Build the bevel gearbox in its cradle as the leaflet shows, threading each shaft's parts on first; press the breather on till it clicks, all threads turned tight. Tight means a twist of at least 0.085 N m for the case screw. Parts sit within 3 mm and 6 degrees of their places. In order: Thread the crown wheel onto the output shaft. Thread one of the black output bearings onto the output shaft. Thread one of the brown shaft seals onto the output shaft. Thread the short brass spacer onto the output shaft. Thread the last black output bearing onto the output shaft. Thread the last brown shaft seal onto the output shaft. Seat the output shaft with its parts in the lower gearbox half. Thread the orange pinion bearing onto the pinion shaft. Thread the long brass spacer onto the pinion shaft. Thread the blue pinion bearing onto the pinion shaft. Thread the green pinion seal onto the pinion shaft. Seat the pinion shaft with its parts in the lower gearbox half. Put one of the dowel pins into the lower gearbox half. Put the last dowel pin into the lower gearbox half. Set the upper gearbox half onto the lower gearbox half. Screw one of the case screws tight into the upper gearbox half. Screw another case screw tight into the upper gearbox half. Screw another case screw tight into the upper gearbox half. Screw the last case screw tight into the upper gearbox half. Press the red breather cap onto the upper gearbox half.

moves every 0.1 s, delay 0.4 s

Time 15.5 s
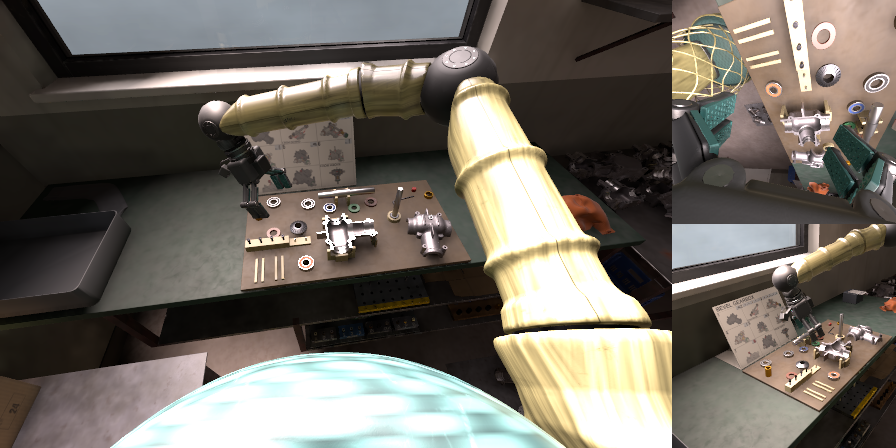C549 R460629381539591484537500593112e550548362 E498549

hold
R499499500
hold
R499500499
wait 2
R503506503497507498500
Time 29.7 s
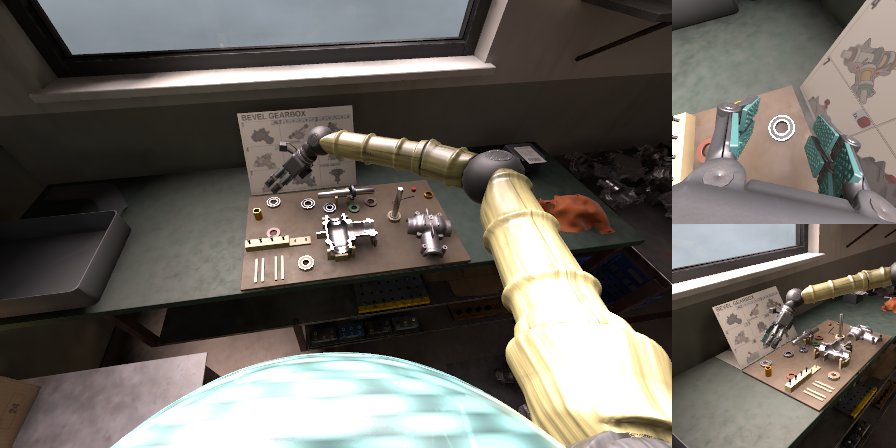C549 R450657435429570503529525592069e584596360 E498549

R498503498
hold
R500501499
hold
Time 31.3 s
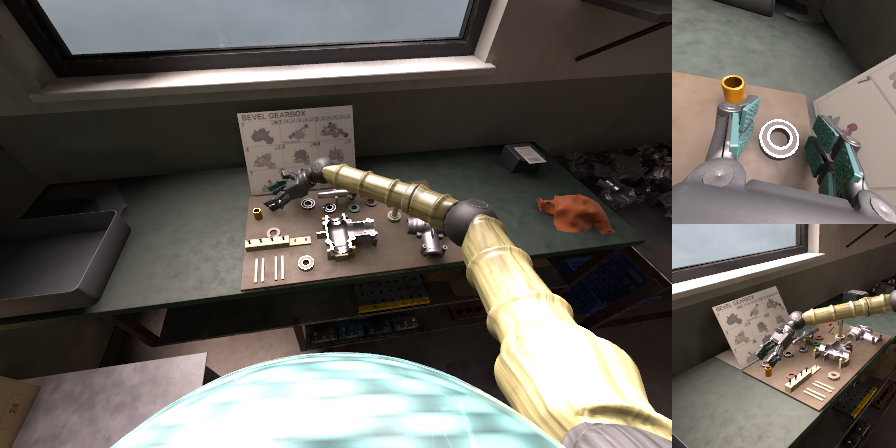C549 R443674433416555502502499600069e581623353 E498549

R500500500
hold
R498501500
hold
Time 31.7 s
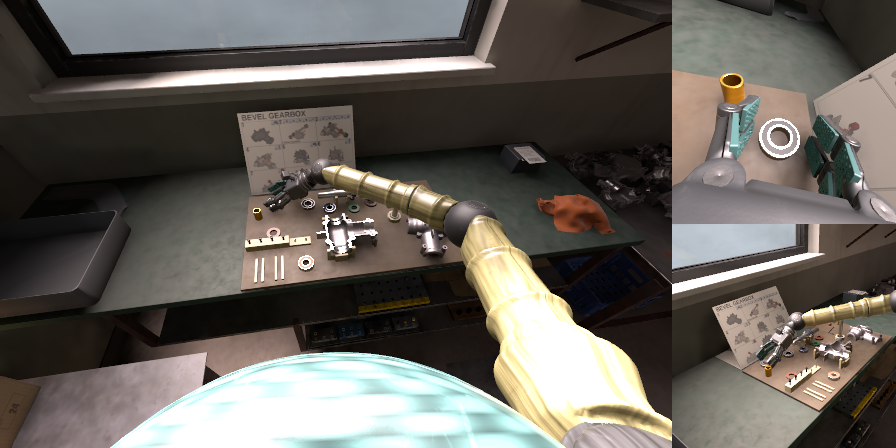C549 R443674433416555503503499600065e581623353 E498549

hold
R499494500
R500486500500499498500
R504480499500498490500
R510480498501498481500
R514483498502498473500e490428520
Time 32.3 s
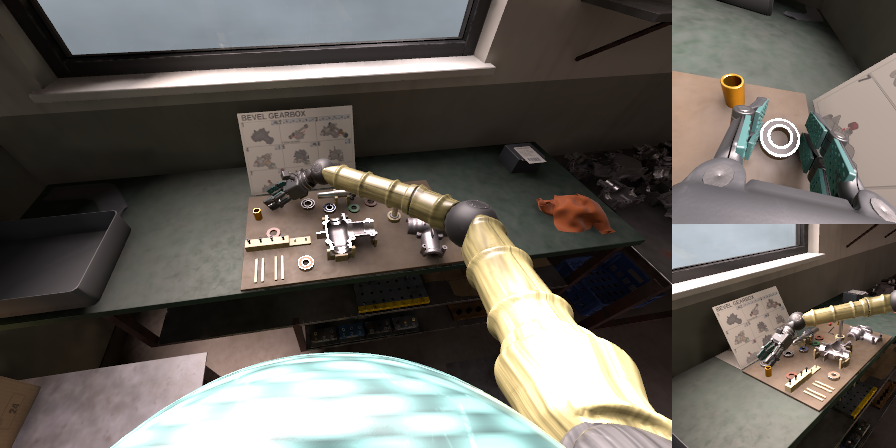C549 R443674433416555503503499600051e581623353 E498549

R517488497502497468500
R519492498501497466500
R520495498501497465500
R521498497502497465500
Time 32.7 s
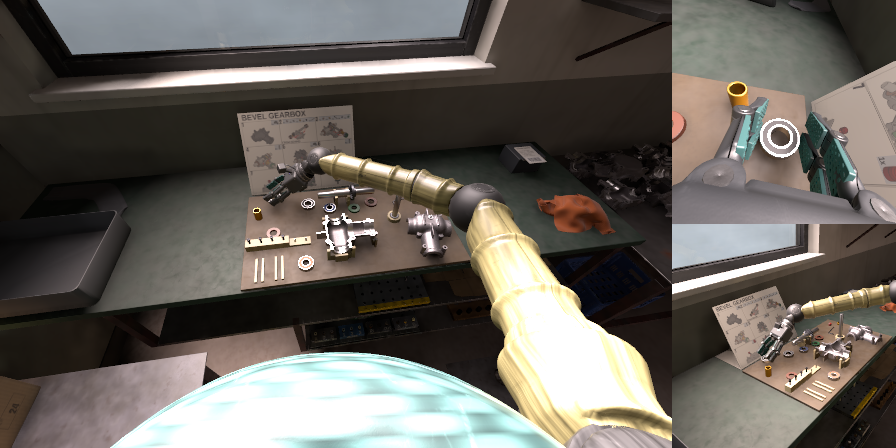C549 R445667433425566502502498600051e581609358 E498549

R522501497502497465500
R523503497502497465500
R523504497502497466500
R523505497502497466500
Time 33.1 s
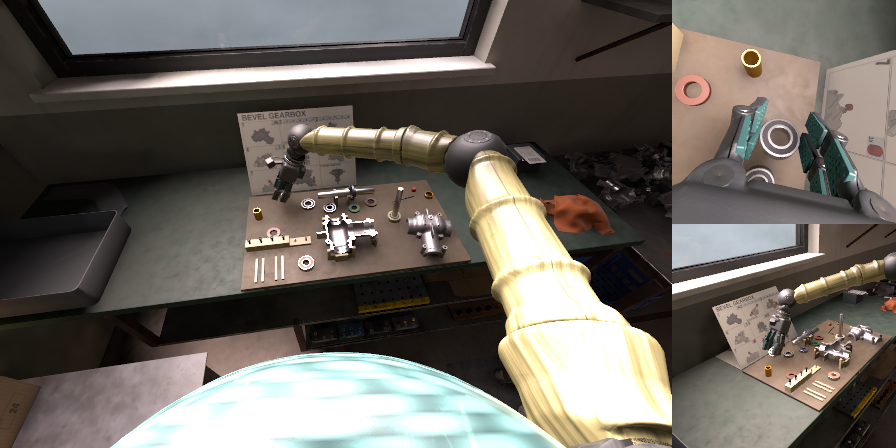C549 R453664431464593502496496600051e570582364 E498549

R523506497502497467500
R518504497502497472500
R513503498501498480500
R507502498501499489500
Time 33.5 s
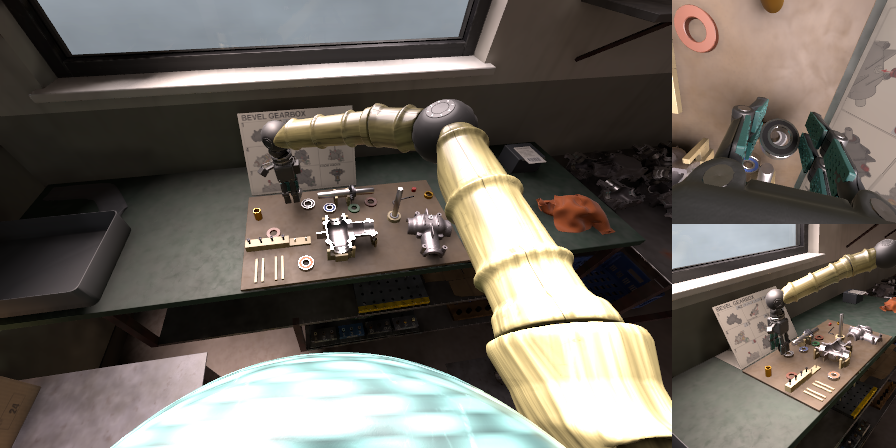C549 R463665430514599504490497599051e550569364 E498549

hold
hold
hold
hold
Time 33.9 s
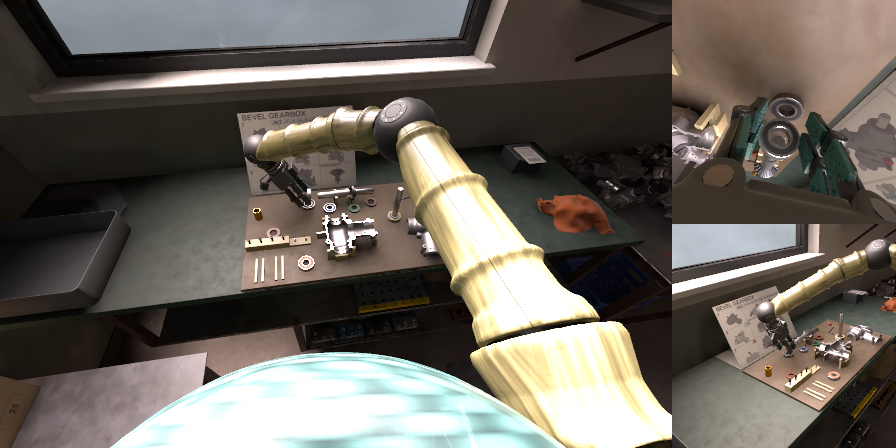C549 R472667429551586508486500599051e532568362 E498549

hold
R502500500
hold
R501499499
R500499499
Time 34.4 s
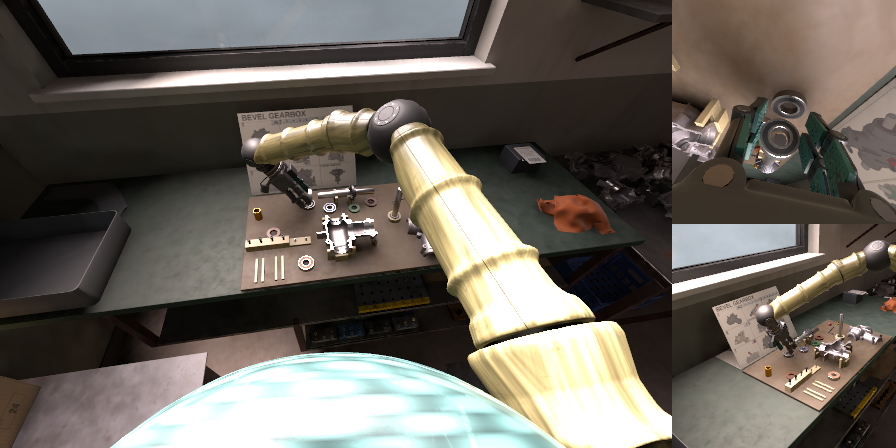C549 R472668429554584508485499599051e530568362 E498549

hold
R501500501499500501500
R506502503499498506500
R511503505498497512500
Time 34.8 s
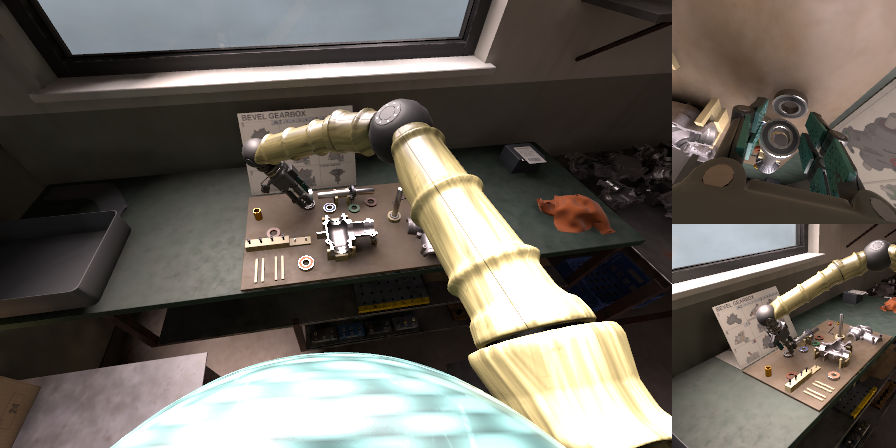C549 R473668429554584508485500599051e531568362 E498549

R511502504498498510500
R507501502
R502501500
R503501501501500499500
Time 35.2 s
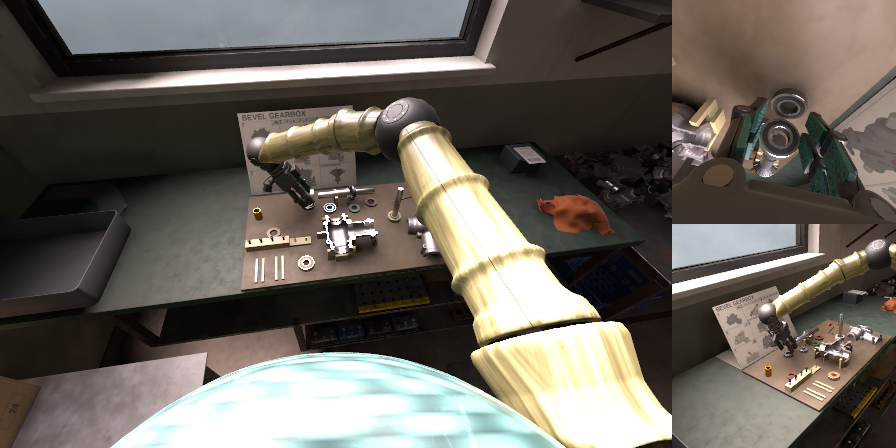C549 R475669430548587509483500599051e535568363 E498549

R505502502501501497500
R505503502501502495500
R504503501501502493500
R503503501501502492500
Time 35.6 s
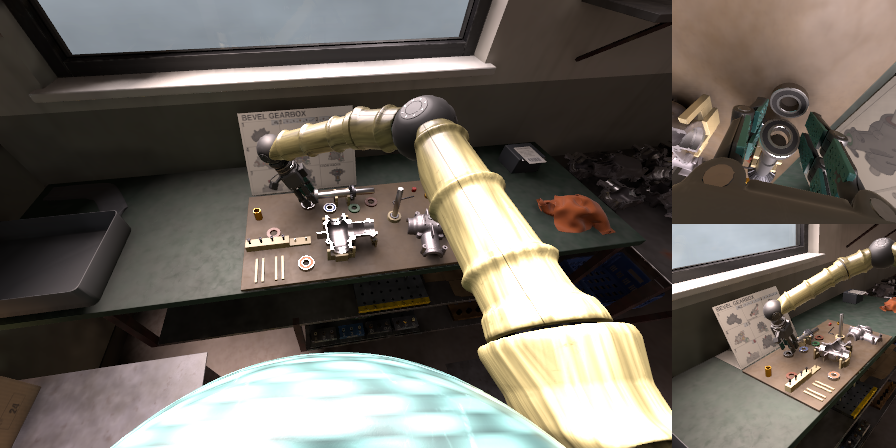C549 R478670431543590508482500598051e542567364 E498549

R506502501501502494500
R508500501501501497500
R506500500
R501500500
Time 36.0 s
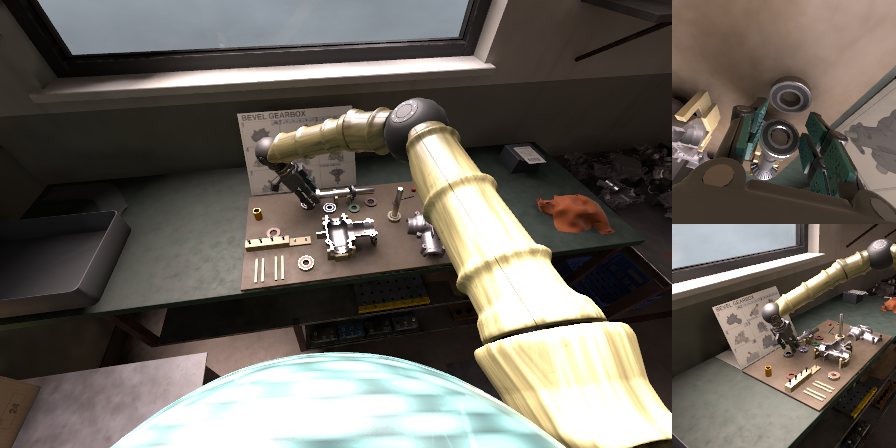C549 R479670431551586508485500599050e539568363 E498549

hold
hold
R506500500
R513500501
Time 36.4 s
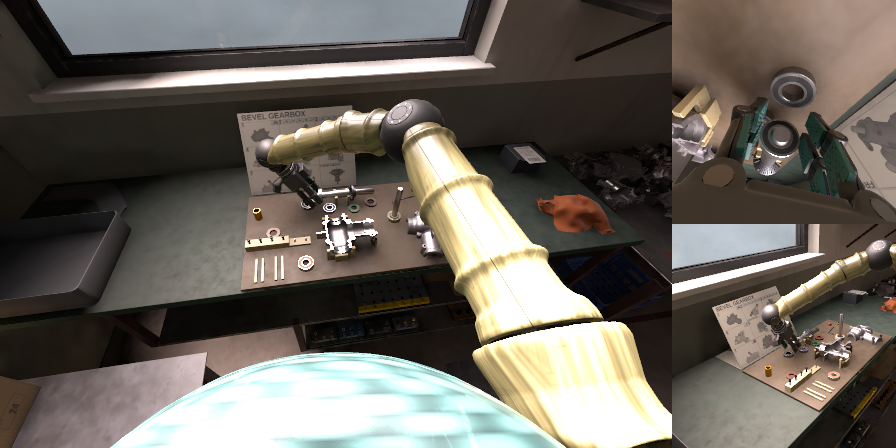C549 R481670432554584508486499599050e536569363 E498549

R519500502
R522500503
R519500503
R512500502
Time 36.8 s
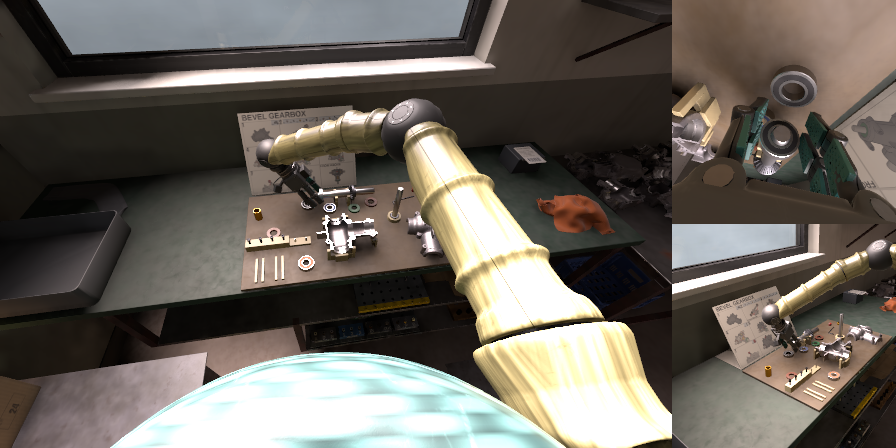C549 R483670432554584508486499599050e537569363 E498549

R507500501
R504500500500500500511
hold
hold
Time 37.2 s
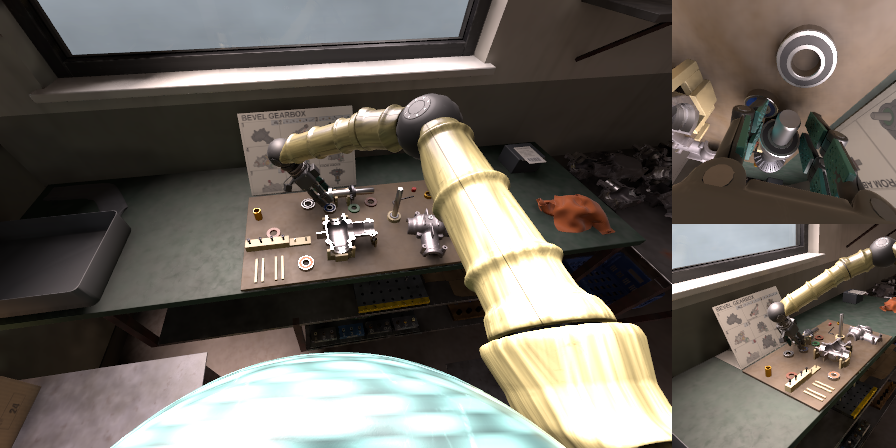C549 R491670433554584508486499599050e544567364 E498549

hold
hold
hold
R499500500
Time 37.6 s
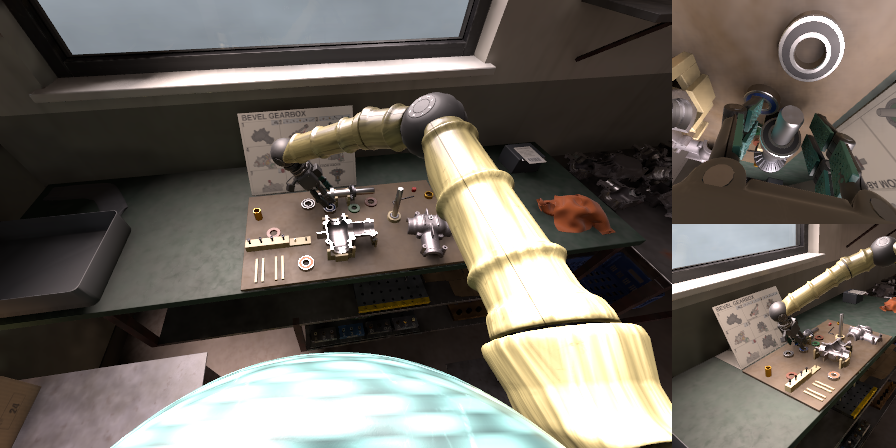C549 R493670433554584508486499599062e546566364 E498549

hold
hold
R497493499
R494486499
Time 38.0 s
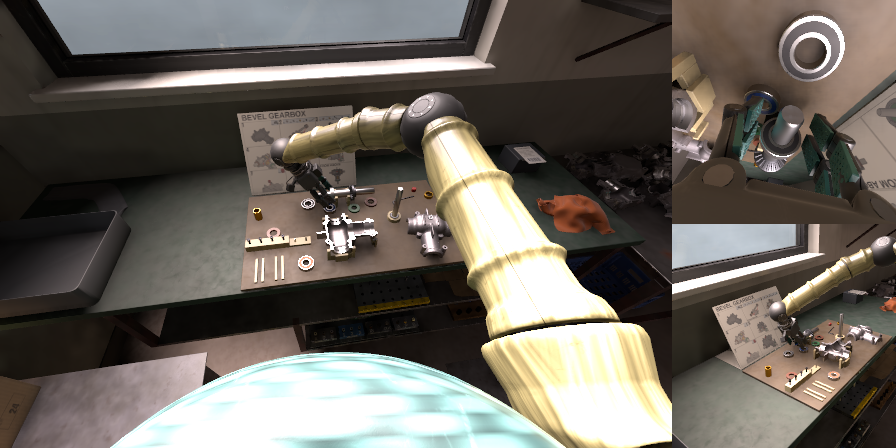C549 R493670433554584508486499599062e546566364 E498549

R495482499498500505500
R501483500497499511505
R514489502495499519500
R522496502493498527512
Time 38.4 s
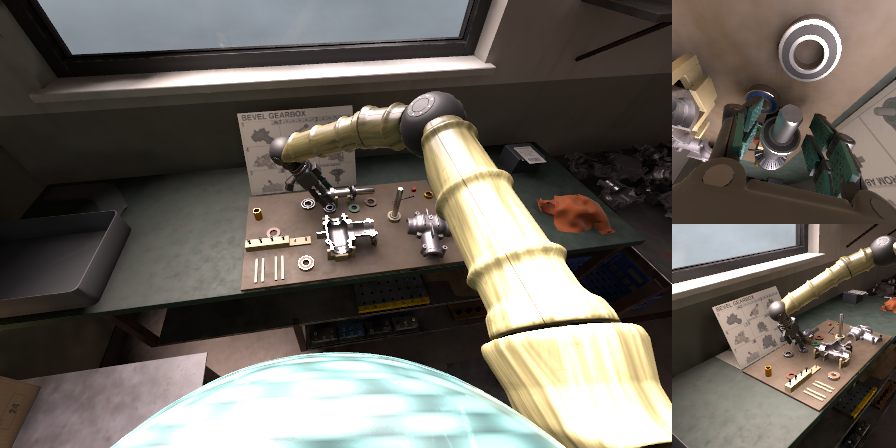C549 R492669433554584508486499599062e545566364 E498549

R527499504493498531500
R528499504493498531507
R529499504492498532500
R530500504492497532508
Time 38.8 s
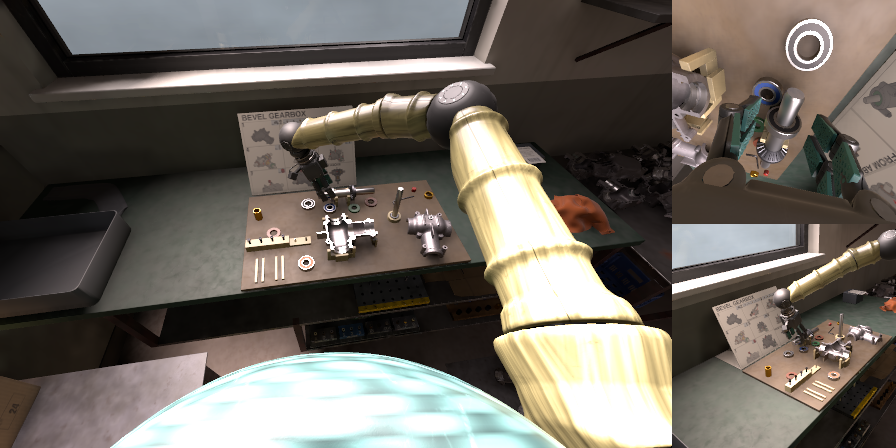C549 R494663433535594504484502599070e557561364 E498549

R533502505492498532500
R533502505492498532507
R533503505493498532500
R532504505493498532500
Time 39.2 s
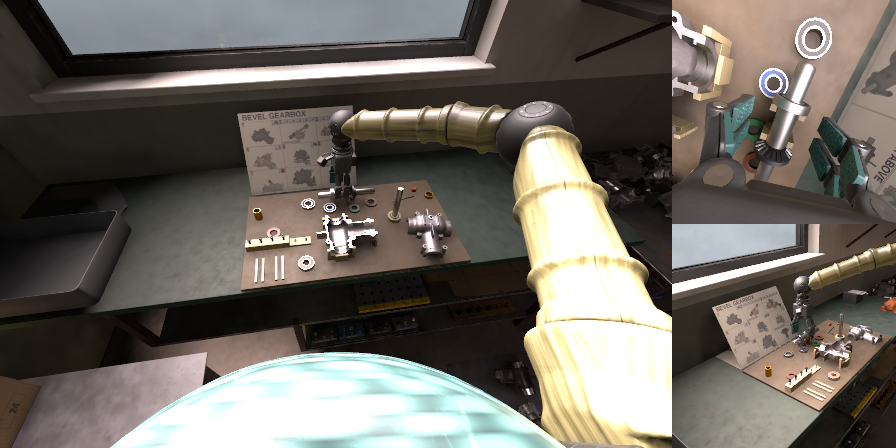C549 R506662435489599493479504598084e591568360 E498549

R533505505492498533500
R532506505492498532500
R527506504494499526500
R519505503496499519500
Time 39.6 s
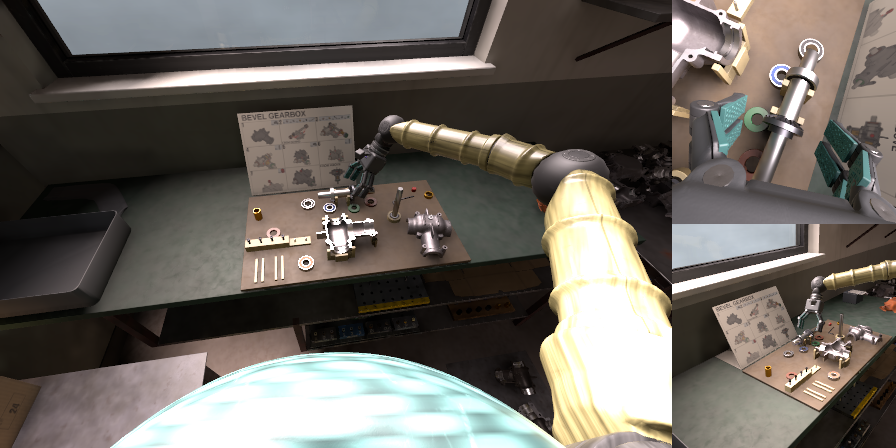C549 R520663437446582482473503596095e614587351 E498549

R509502501498499511500
R502501500499500504500
hold
R499501499
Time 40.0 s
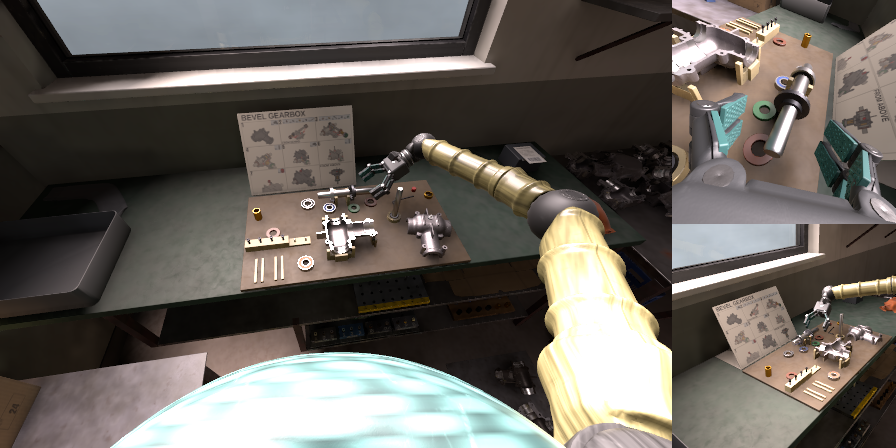C549 R533665439419551473469501595095e619606344 E498549

hold
hold
R499499500
R498499500
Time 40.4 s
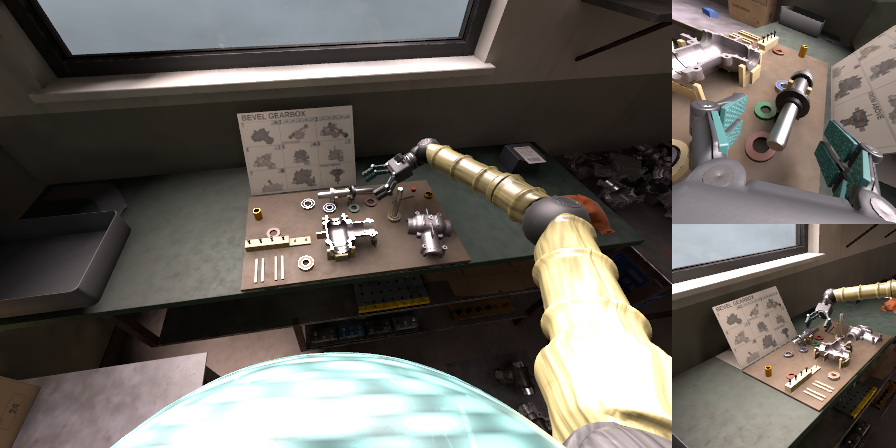C549 R534665439415546472469500595095e618611344 E498549

hold
hold
hold
R500507500
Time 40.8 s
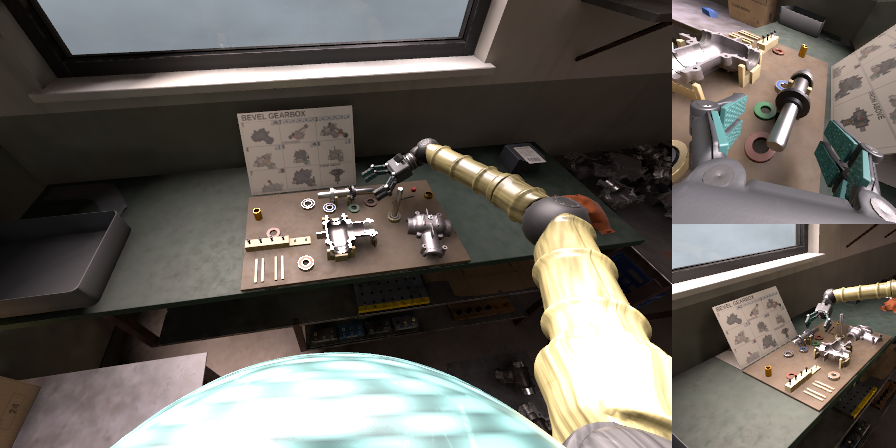C549 R534665439416546472469500595095e618611344 E498549

R500515500
R499520499
R497520498500500500495
R496514497
R497506499501500500485
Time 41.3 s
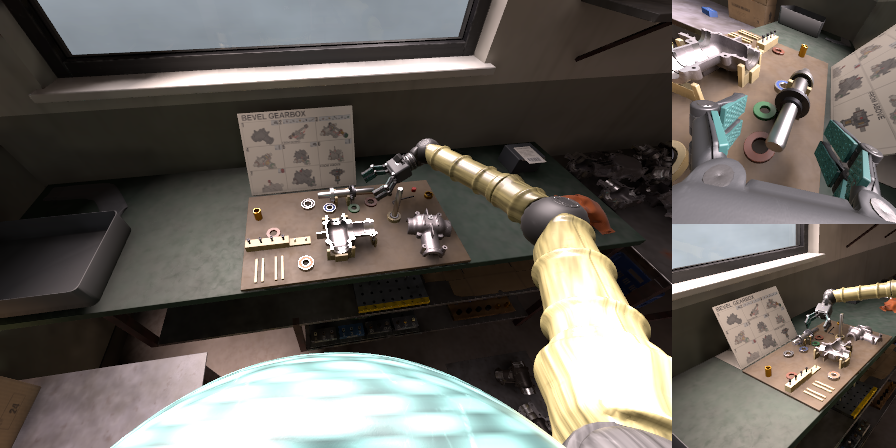C549 R534666439416546472469500595095e617611344 E498549

R500501500
R502499501500500499482
R503498501
R502499501500500500483
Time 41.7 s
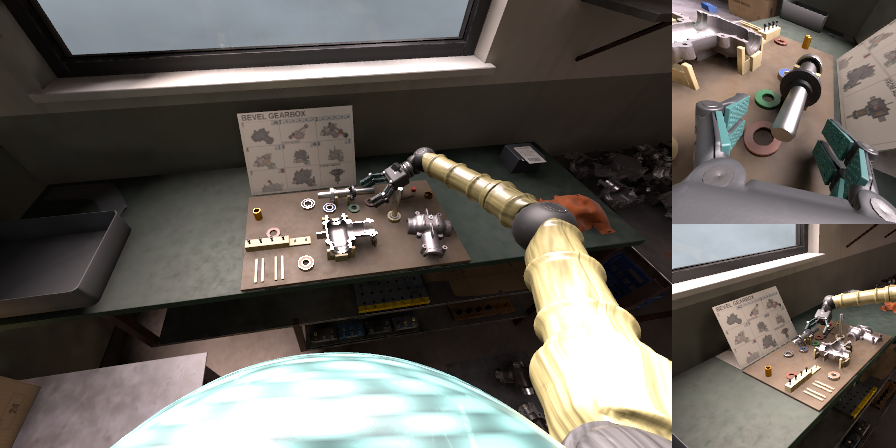C549 R533674439415545472469500595090e614615344 E498549

R502499500
R501499500
hold
hold
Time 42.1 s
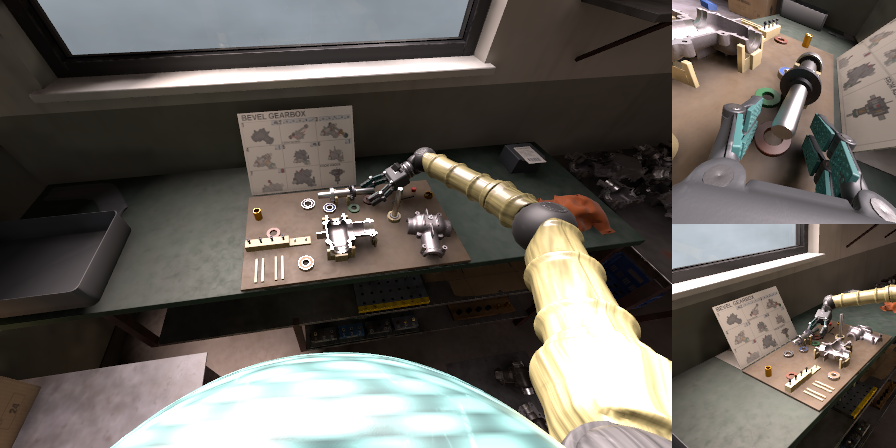C549 R534674439416546472469500595062e615615344 E498549

R499499499500500500484
hold
hold
hold
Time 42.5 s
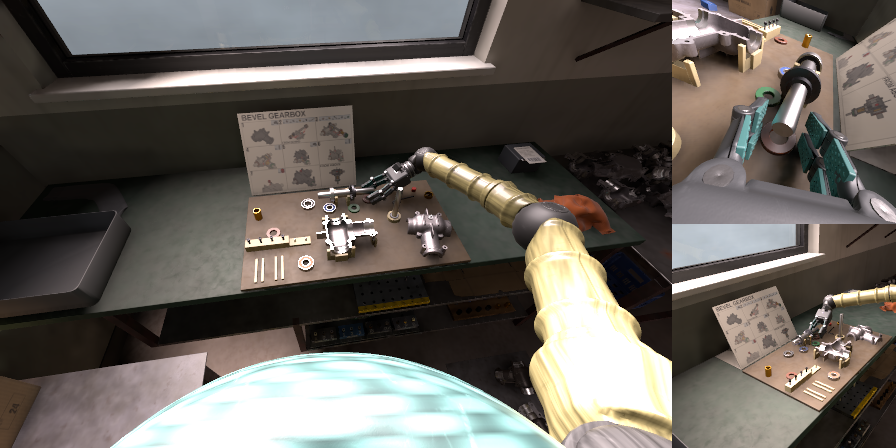C549 R534674439416546472469499595050e615615344 E498549

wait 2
R503496501
R508492503
R518493507
R527495509
R529494509500500498500
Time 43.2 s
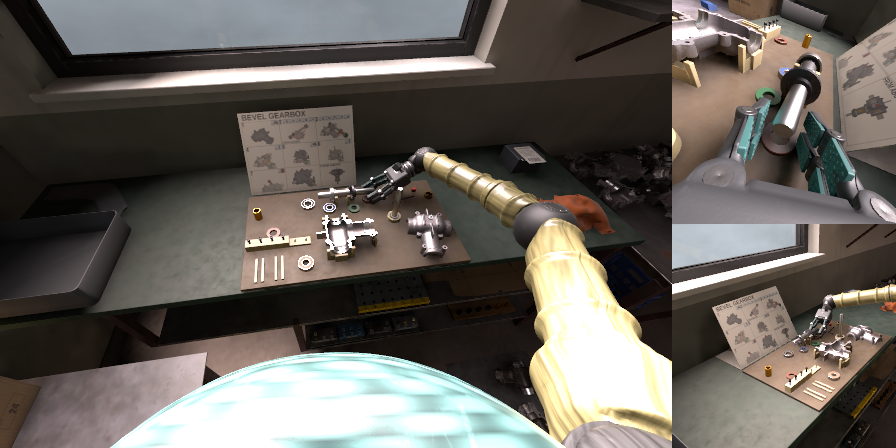C549 R534674439416546472469500595046e615615344 E498549

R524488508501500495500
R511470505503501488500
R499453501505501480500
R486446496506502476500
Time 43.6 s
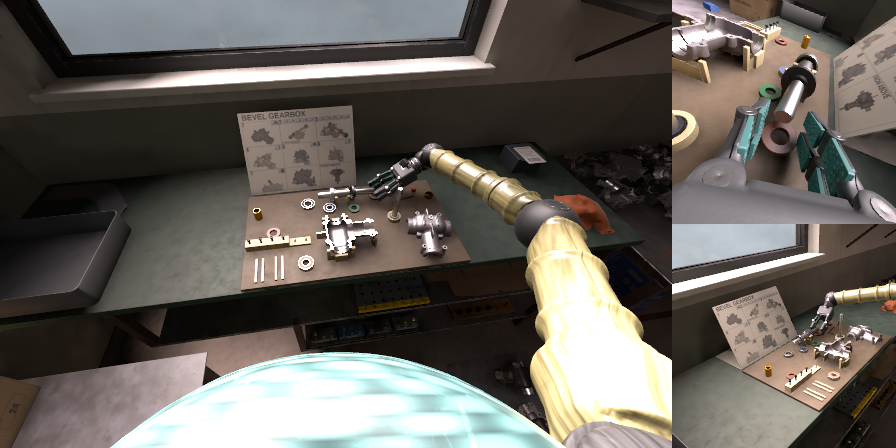C549 R542671442415546472469499595046e615613344 E498549

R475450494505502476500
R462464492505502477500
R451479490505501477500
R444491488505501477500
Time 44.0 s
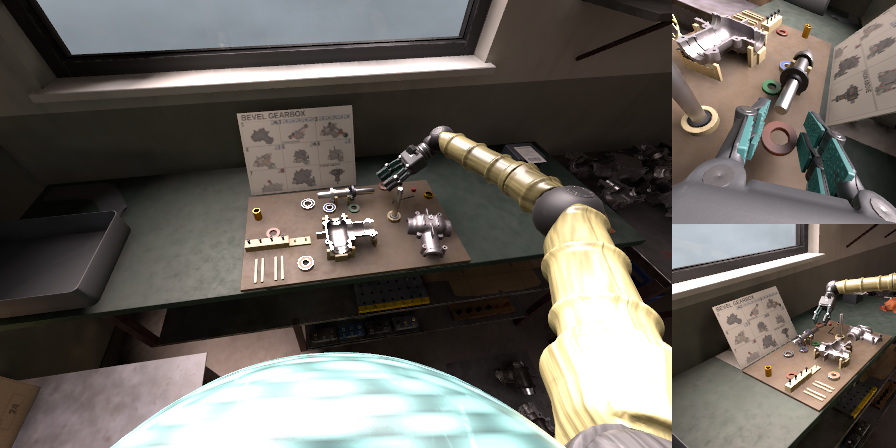C549 R548659444425561476470501595047e621601344 E498549

R442497488506502477500
R442501488506502477500
R442502488505502478500
R442503488505502477500
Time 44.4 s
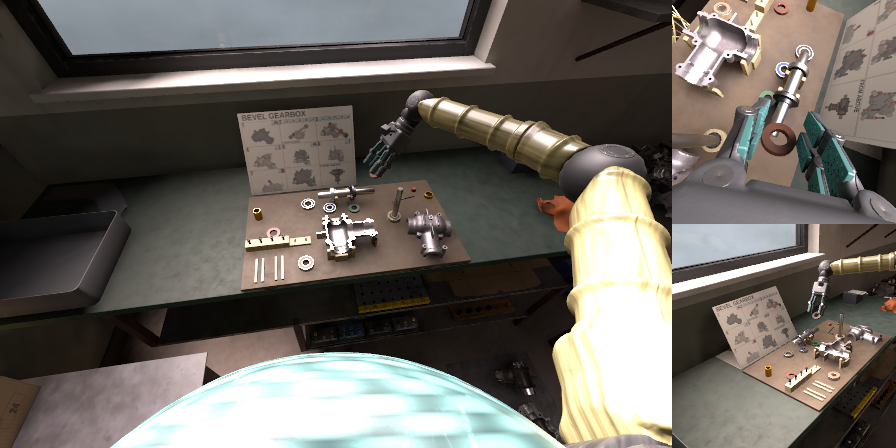C549 R532643441451585484474503597046e621579347 E498549

R443505489506502477500
R444509489506501477500
R447516489506501478500e419496511
R456530491506502478500e422512507
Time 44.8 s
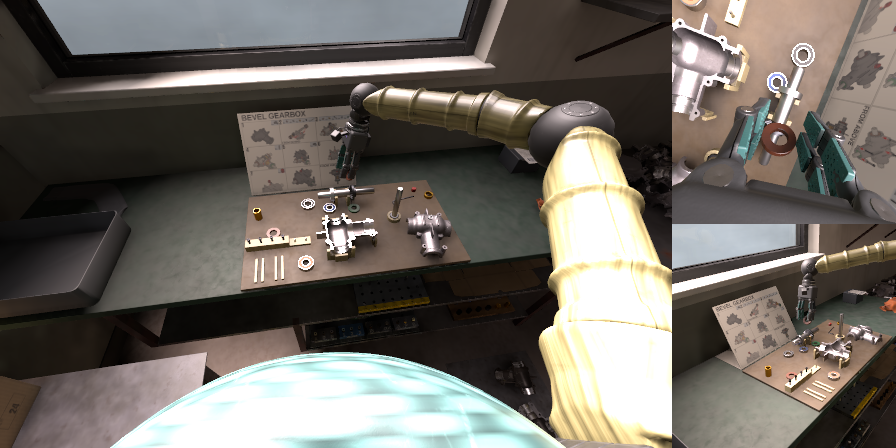C549 R507643436482598492478504598046e600565357 E498549

R468542493505502478500
R481541496504501481500
R491532498504500486500
R497518498502500493500
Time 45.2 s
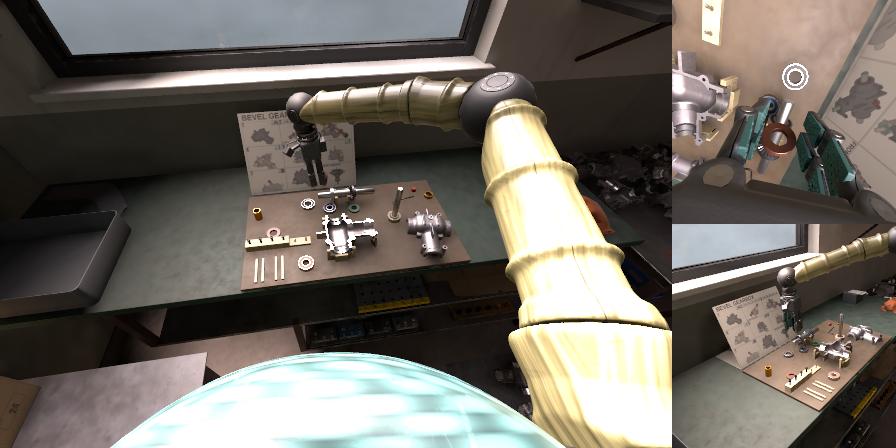C549 R482648431517599501482502598046e567558363 E498549

R500506499
hold
hold
hold
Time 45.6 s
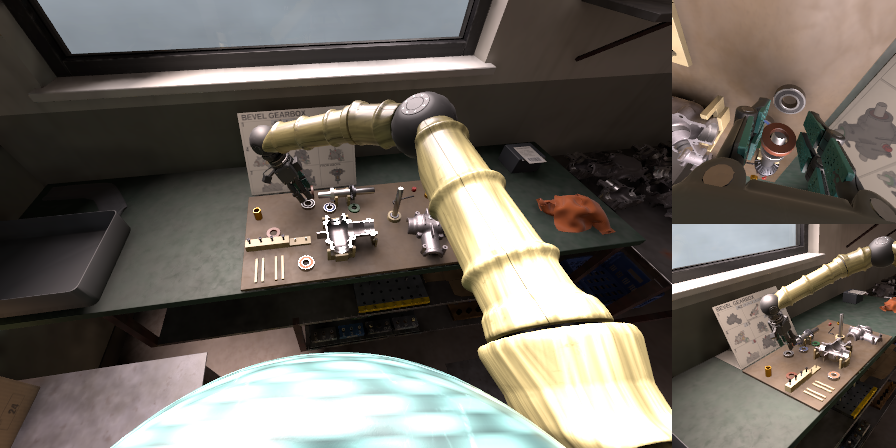C549 R473664429544590506485500599046e540567363 E498549

R501500500
R502500500
R502500500
hold
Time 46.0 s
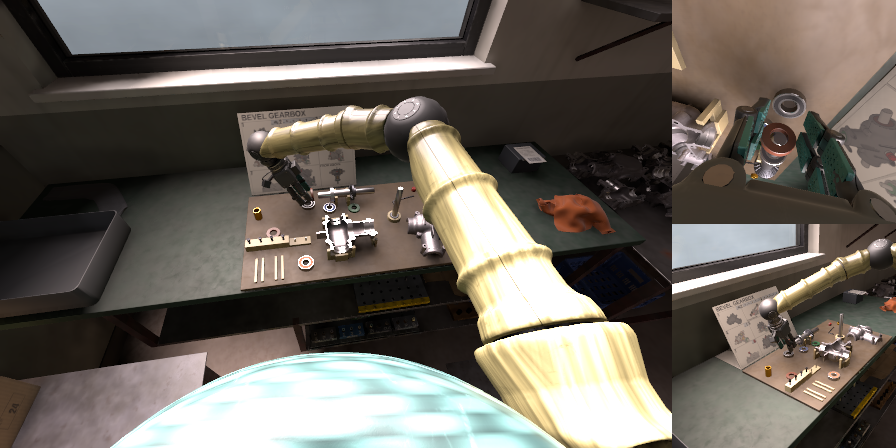C549 R472666429545589507485500599046e538568363 E498549

hold
hold
R504505503500501500500
R507509506501502499500
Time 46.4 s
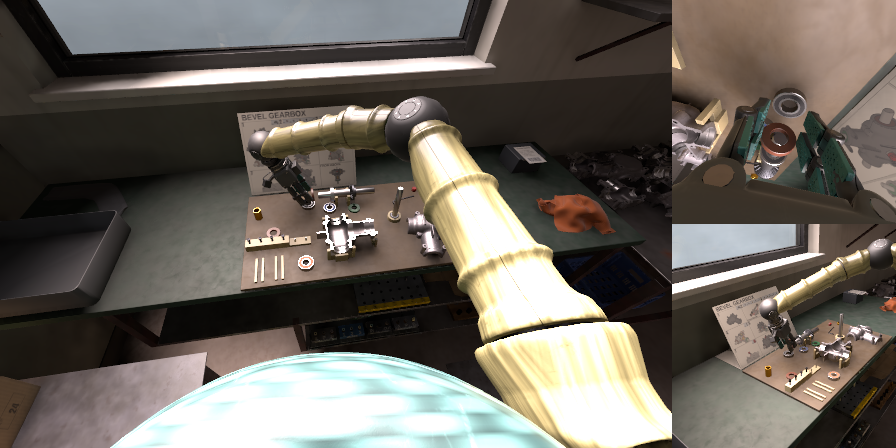C549 R473666429545589507485500599046e539568363 E498549

R507507505
R505502502500500500500
R505499500
R505499500
